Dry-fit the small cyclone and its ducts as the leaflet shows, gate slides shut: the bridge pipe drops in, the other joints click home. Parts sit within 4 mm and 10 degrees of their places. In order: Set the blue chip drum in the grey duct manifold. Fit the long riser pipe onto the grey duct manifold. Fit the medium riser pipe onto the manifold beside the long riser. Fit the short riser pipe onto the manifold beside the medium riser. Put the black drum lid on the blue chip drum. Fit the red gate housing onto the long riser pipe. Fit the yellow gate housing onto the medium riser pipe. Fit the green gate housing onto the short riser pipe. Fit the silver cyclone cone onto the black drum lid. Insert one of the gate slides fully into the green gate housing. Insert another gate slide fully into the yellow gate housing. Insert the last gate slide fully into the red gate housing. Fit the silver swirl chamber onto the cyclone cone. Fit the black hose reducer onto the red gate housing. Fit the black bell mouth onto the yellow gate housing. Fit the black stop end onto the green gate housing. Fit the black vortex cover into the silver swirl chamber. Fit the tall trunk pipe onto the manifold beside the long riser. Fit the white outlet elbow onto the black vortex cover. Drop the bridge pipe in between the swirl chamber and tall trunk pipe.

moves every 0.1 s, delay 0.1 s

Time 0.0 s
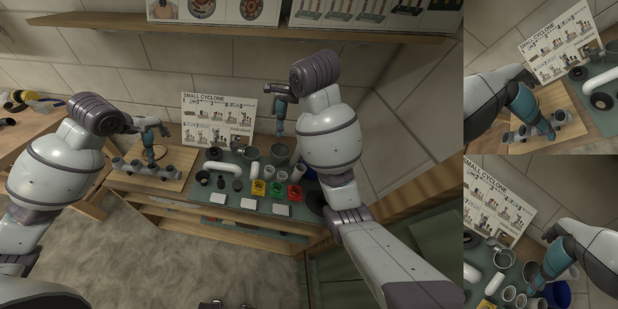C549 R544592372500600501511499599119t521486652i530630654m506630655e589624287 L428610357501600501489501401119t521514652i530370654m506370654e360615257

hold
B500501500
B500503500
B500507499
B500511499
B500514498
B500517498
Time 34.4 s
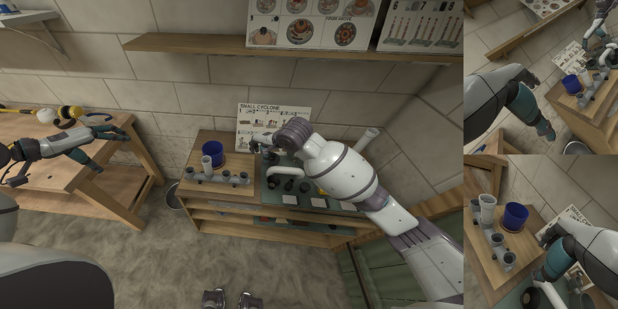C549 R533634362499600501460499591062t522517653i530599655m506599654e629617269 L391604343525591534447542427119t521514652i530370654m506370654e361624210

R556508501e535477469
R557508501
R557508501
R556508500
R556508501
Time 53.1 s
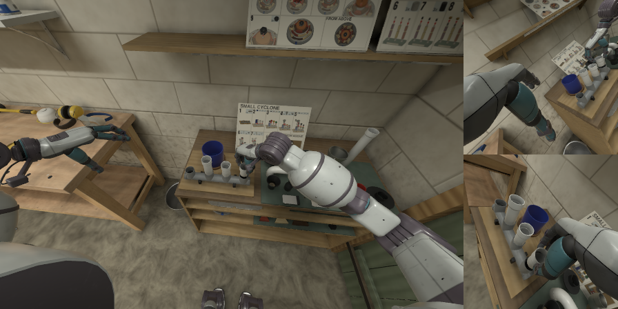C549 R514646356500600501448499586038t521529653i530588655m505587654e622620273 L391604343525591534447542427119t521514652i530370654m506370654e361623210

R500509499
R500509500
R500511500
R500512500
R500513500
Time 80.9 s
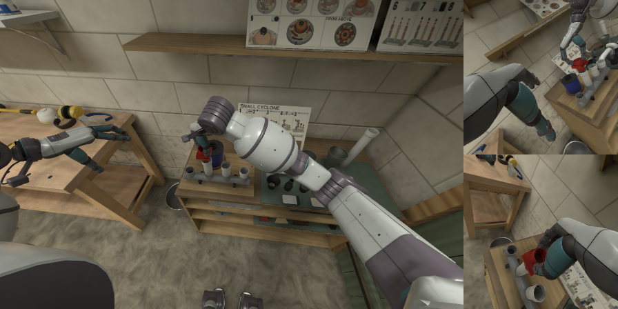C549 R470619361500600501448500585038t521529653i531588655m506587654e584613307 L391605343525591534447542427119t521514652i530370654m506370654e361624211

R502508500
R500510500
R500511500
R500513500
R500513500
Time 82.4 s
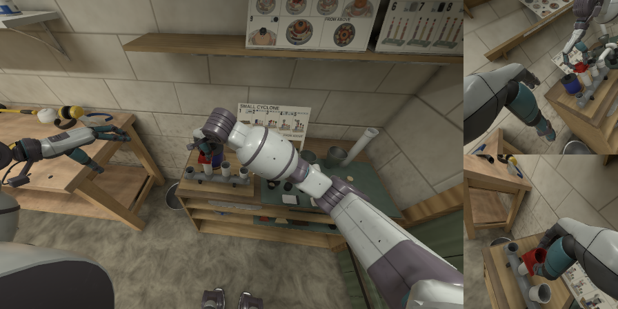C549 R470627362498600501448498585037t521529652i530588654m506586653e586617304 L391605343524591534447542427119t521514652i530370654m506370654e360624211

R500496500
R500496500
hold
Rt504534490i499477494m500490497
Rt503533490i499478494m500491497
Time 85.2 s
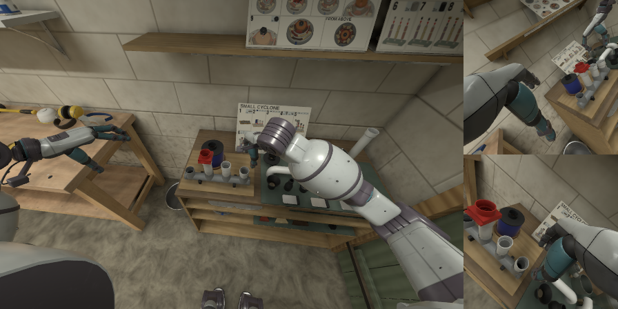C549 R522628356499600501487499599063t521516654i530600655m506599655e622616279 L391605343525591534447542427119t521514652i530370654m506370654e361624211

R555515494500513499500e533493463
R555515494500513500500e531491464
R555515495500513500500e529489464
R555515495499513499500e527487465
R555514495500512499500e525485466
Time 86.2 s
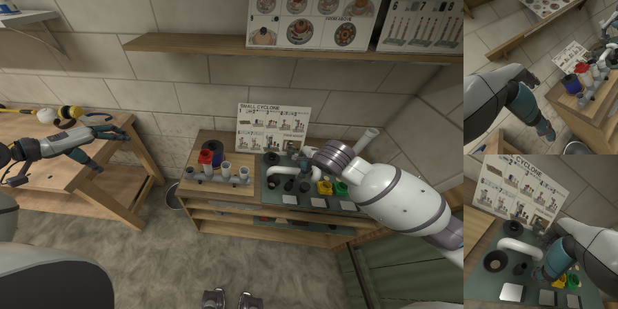C549 R580644351500600501533500595063t521516654i530600655m506599655e652603242 L391604343525591534447542427119t521514652i530370654m506370654e361624211

R555514495500513499500
R555515495500512499500e514479478
R552517495500512499500e512480481
R547519495500511499500
R531521497500507500500
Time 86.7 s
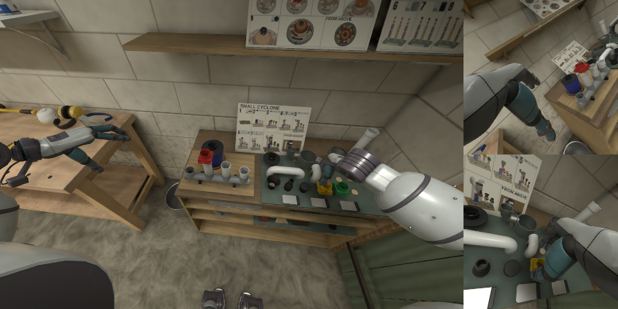C549 R609652348500600500553500585063t521516654i530600655m506599655e660592229 L391604343525591534447542427119t521514652i530370654m506370654e361624211

R515522498500503500500
R504514500
R500505500
hold
hold
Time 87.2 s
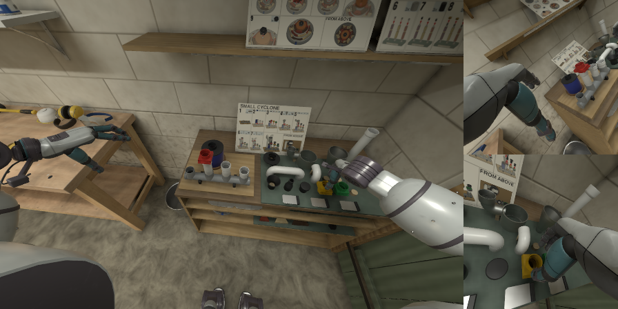C549 R617660347500600500559500581063t521516654i530600655m506599655e660592225 L391605343525591534447542427119t521514652i530370654m506370654e361624211

R499505498
R498511496
R498515497
R499515498t501504500i500498500m500498500
R500515499t501507500i500495500m500494500
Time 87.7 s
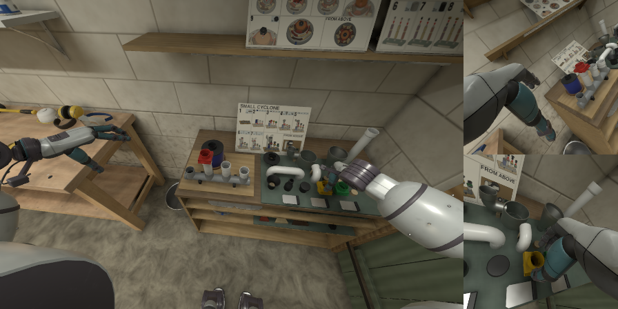C549 R617664346500600500559500581063t521516654i530600655m506599655e660593225 L391605343525591534447542427119t521514652i530370654m506370654e361624211

R500513500t500510500i500492500m500491500
R499508500t500511500i500490500m500490500
Rt500505500i500490500m500495500
Rt500504500i500495500m500495500
Rt500506498i500496499m500498499
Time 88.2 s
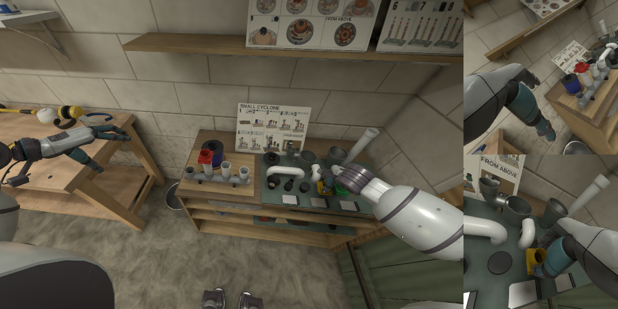C549 R617669346500600500559500581042t521527654i530590655m506589655e658596224 L391605343525591534447542427119t521514652i530370654m506370654e361624211

Rt502522495i499489497m500494498
Rt503534489i499480494m501490496
Rt504536488i499477493m501488496
Rt504536488i499475493m501487496
R500498500
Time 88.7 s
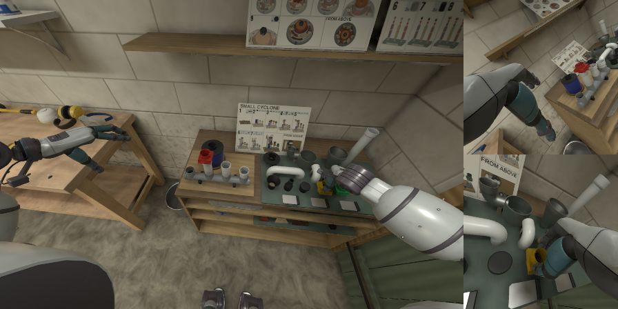C549 R617669346500600500559500581038t521530653i530589654m506587654e658596224 L391605343525591534447542427119t521514652i530370654m506370654e361624211

R500490500
R500480500t503533490i500477494
R497469501t503530491i500479495m500489497
R491462501500501500500t503528492i500480495e505488507
R480458503t502526492i499482495m500490497e501496514
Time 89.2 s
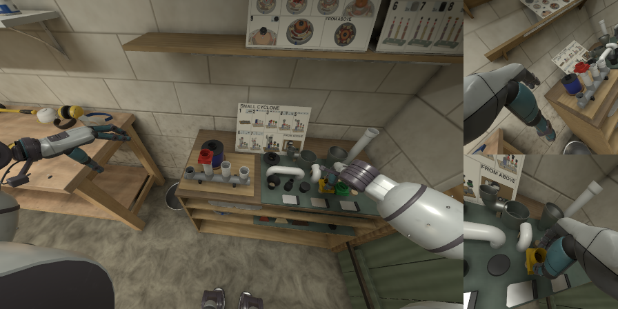C549 R616662346500600500559500581037t521530653i530589655m506587654e660593225 L391604343525591534447542427119t521514652i530370654m506370654e361624211

R467462504t502524493i499483496m501491497e494508520
R454472505t502523494i499484496e486523528
R448479506t502525493i499483496e479531533
R444487506t502528492i499481495m501490497e474535537
R444486507t503529492i500480495e470532539
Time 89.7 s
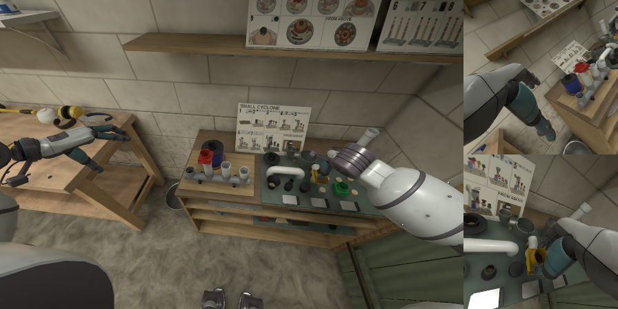C549 R598645348500600500559500580038t521529653i530589654m506587654e656599235 L391605343524591534447542427119t521514652i530370654m506370654e360623210

R444487506t503530492e467530541
R444488506m500489497e465528542
R444488506e463526543
R444487506t503529492e461522544
R444487506e459519544
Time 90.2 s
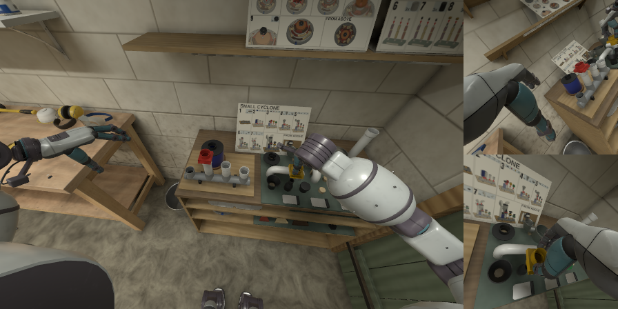C549 R570638351500600501559500581038t521529653i531588654m505587655e639614256 L391605343524591534447542427119t521514652i530370654m506370654e360623211

R446488506t502527493i499482496m501490497e460513543
R453489506t502526493m501491497e475494543
R462490505e494469545
R468492504t502525493i499483496e503455546
R466492504e499451548
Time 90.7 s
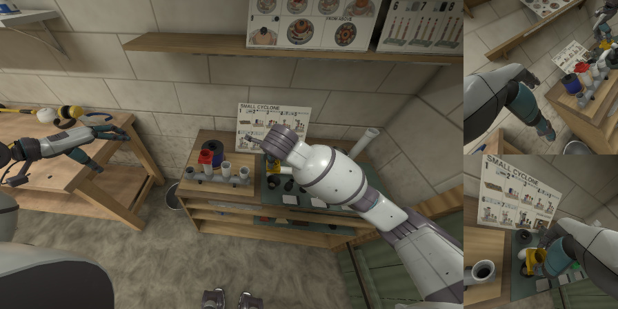C549 R544632354501600501559499581038t521529653i531588655m506587655e624614279 L391604343524591534447542427119t521514652i530370654m506370654e361623211

R460491504e490452550
R455488505e481452551
R450488506e472454551
R447486506e464456549
R445486506e458459545
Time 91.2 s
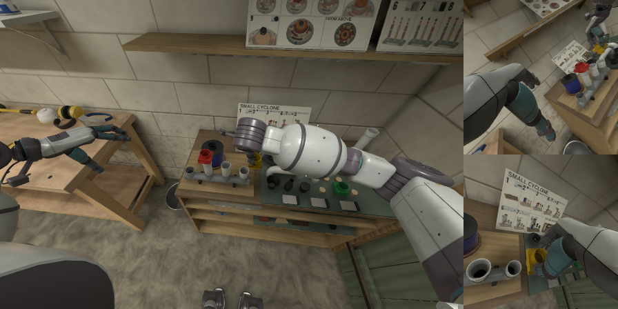C549 R523627356501600501559499581038t521529653i531588655m506587655e616589305 L391605343524591534447542427119t521514652i530370654m506370654e360623211

R445486506499499501500e455458541
R446490505e454455537
R452496504e458455531
R469507503500500501500e472466519
R487515502e487481508
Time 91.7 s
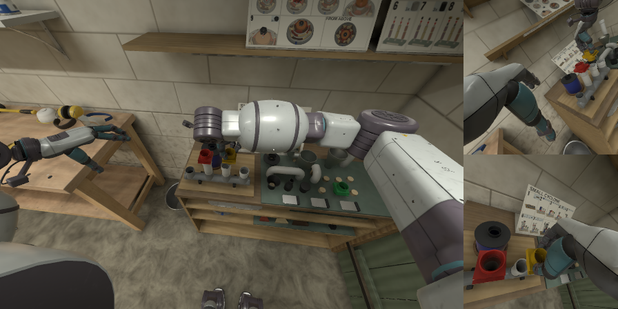C549 R495622359501600500559499581038t521529653i531588655m506587655e593567326 L391604343524591534447542427119t521514652i530370654m506370654e360623210

R498512501e497492502
hold
hold
hold
hold
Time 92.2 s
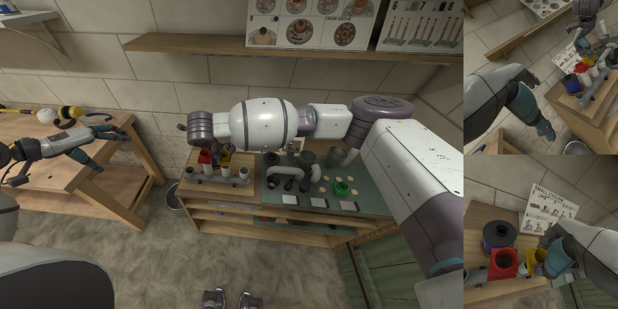C549 R492626360500600500559500581038t521529653i531588655m506587655e589562328 L391604343524591534447542427119t521514652i530370654m506370654e360624211

R500501499
R502505499e499496501
R503509499501500499500e498492502
R502509499e497491503
R500508499e497491502
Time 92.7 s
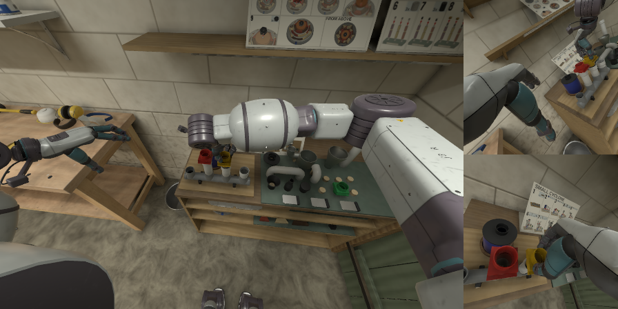C549 R492628359501600501559499581038t521529653i531588655m506587655e589560329 L391604343525591534447542427119t521514652i530370654m506370654e360623210

R499509500e497492502
R500510501e496492502
R500513500e496494502
R500513500e496495502
R500512500e497499501
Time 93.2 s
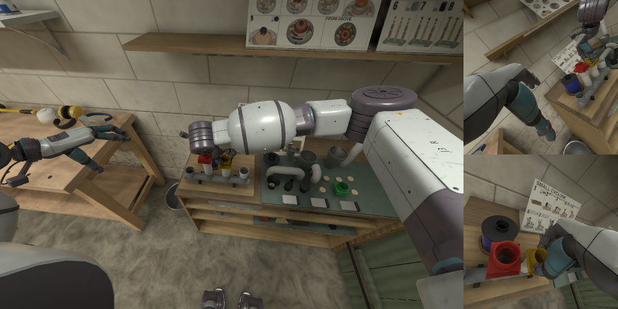C549 R492634359501600501559498581038t521529653i531588655m506587654e587556330 L391605343524591534447542427119t521514652i530370654m506370654e360623210

R500515499t504526493i499482495
R500515500t503530492i499480495m500490497
R500515500t504533490i499477494m500488496
Rt504535489i499476493m501487496
Rt504536488
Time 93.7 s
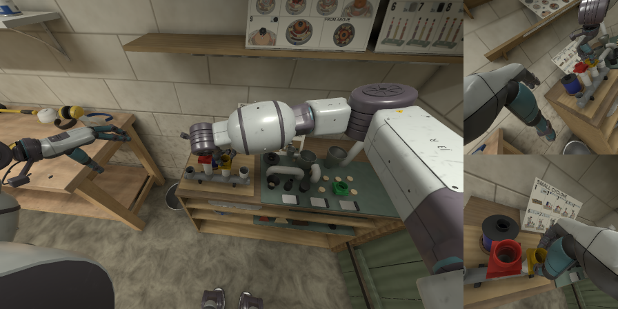C549 R492635360500600501559499581037t521530653i530589654m505587654e587555331 L391605343524591534447542427119t521514652i530370654m506370654e360624211

R500514500500500498500i499475493
R500509500
R500504500
R500499500t504534489i500476493
R500496500t504533490i500477494m501488497
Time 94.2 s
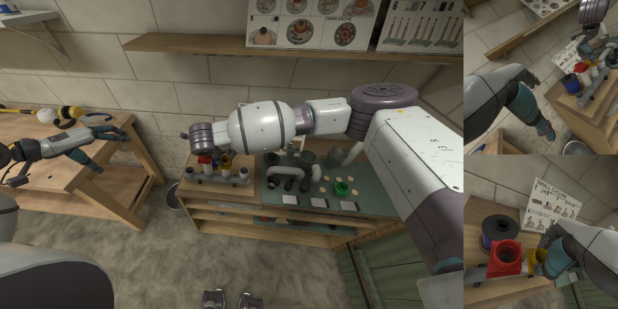C549 R492635359501600501559499581037t520530653i530588654m506587654e587555330 L391605343524591534447542427119t521514652i530370654m506370654e360623210

R500495499t504532490i499478494
Rt503530491i499480495m500489497
R499496500t503528492i499481495m500490496
Rt503525494i499482496m500490497
Rt502518496i499487497m501493498
R500498499t501507499i500496499m500498499
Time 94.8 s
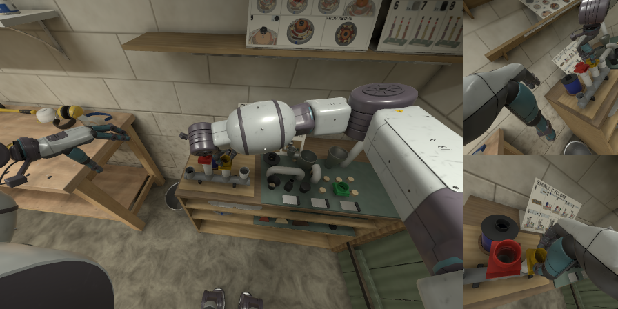C549 R493634359502600501559498581038t521529653i530589655m505587655e587555330 L391604343525591534447542427119t521514652i530370654m506370654e360623210

R500499499t500500499i500501500m500501500
R500500499
R500502499t500500499i500501500m500501500
Rt500499500
Rt500498501i500503500m500503500
R500502500t500492501i500506500m500507500
